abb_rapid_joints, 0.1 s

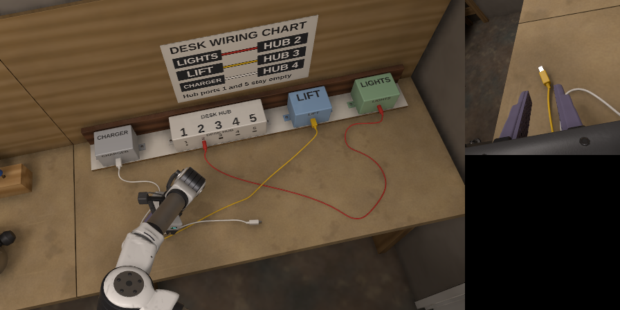R joints -52 104 121 100 107 97 -140, 706 244 78, -13 72 -68, 99 8 -11, 31. Torso joints 645. Base. Camera 299 71 1180, 44 -11 -89, -35 -93 -6
MoveAbsJ [-52.2,104.2,120.6,100.3,106.8,97.2,-139.6], vmax, fine, tool0;
g_MoveTo 31.2;
Set_torso [644.6];
Set_base [0.0,0.0,0.0];

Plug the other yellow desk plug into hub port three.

MoveAbsJ [-53.1,101.7,122.1,96.0,108.2,96.5,-145.1], vmax, fine, tool0;
Set_base [0.1,0.0,0.0];
